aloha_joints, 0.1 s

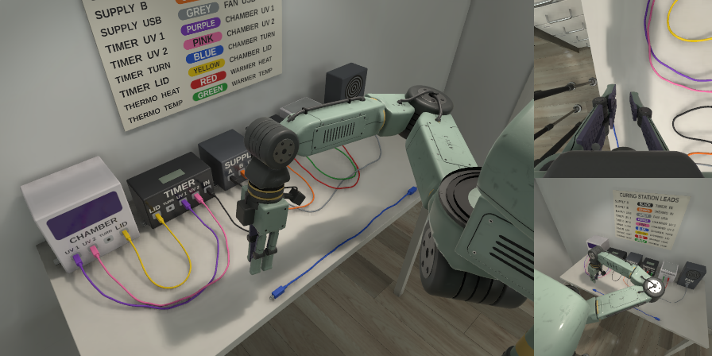R joints 52 92 -77 137 105 -85 5, 523 141 84, -5 22 -97, 98 -15 -9, 22. Torso joints 592. Base. Camera 156 394 647, 61 -48 -63, -63 -77 -3
[0.915, 1.598, -1.343, 2.390, 1.826, -1.490, 0.083, 0.18, 0.592, 0.000, 0.000, 0.000]

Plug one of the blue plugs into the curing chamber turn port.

[0.953, 1.570, -1.337, 2.471, 1.858, -1.507, -0.011, 0.18, 0.591, 0.000, 0.000, 0.000]
